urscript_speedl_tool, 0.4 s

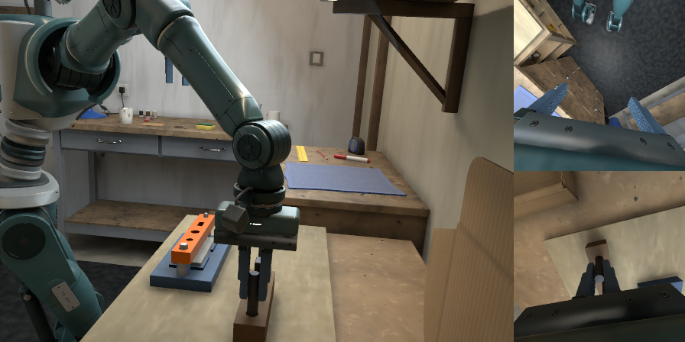R 12 308 566, 0 100 -1, -99 0 12, 15. L -242 58 1379, 0 100 0, -56 0 83, 110. Base. Camera 409, 1 23 97, 100 -5 0

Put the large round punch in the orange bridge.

speedl(in_tool([0.000, 0.002, -0.127, 0.00, 0.00, 0.00]), a=5) # right
rq_move(255) # right
speedl(in_tool([0.000, 0.000, 0.000, 0.00, 0.00, 0.00]), a=5) # left
rq_move(0) # left
set_base([0.000, 0.000, 0.000])
